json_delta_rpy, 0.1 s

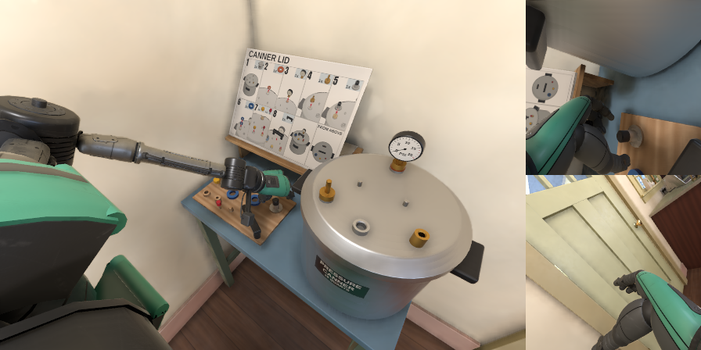R 365 -452 282, 96 22 -16, 23 -97 6, 96, tips 15 -12 123, 21 106 124, 4 106 125, -13 107 122, -28 104 102. L 490 336 67, 30 30 -91, -70 71 1, 42, tips 15 -8 124, 15 -85 126, 6 -44 74, -10 -40 66, -21 -40 60. Base. Head 38 38. Camera 120 53 606, 55 48 -68, 61 -79 -7

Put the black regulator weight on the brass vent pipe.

{"left": {"position": {"x": 0.4, "y": 0.3, "z": -1.9}, "grip": 0.28, "thumb": {"thumb_x": 0.0, "thumb_y": -2.5, "thumb_z": 0.0}, "index": {"index_x": 0.0, "index_y": 5.3, "index_z": 0.3}}}
